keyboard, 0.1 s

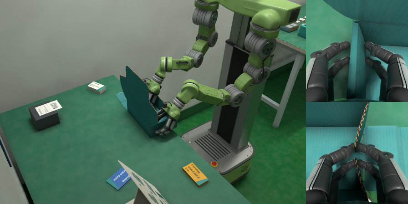R -48 1004 1256, -50 80 -33, -55 0 84, 0, tips 19 -7 146, 18 7 147, -18 7 144, -18 -6 144. L 27 997 1056, -63 68 -39, -55 -3 84, 27, tips 18 22 147, 18 -22 147, -18 -21 147, -18 25 147. Base. Camera 1830, 1 62 79, 100 -1 0

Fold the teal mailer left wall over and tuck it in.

L> x9 ring 0 1 0
